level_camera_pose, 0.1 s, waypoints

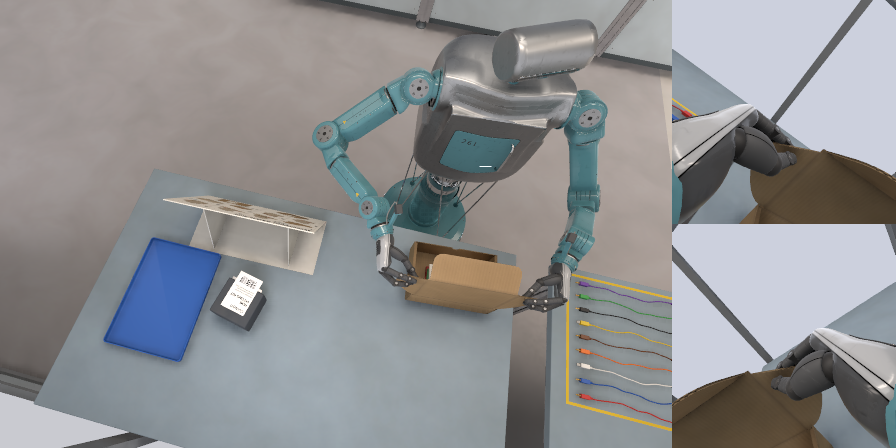R 234 986 268, 80 18 -58, -59 0 -81, 0, tips 15 39 124, 21 50 125, 4 52 124. L 540 986 215, -94 18 -28, -29 1 96, 0, tips 15 -40 123, 21 -51 125, 5 -53 125. Base. Camera 2056, 3 92 40, 100 -3 0
R559746317580518442441500419000t500500500i500500500m500500500 L635746304406518472471501596000t500500500i500500500m500500500 B500500500

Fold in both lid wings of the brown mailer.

R561746321559518421420499440000t503527487i498480491m500492496 L634747308418518445444500583000t503474488i498518490m500510495
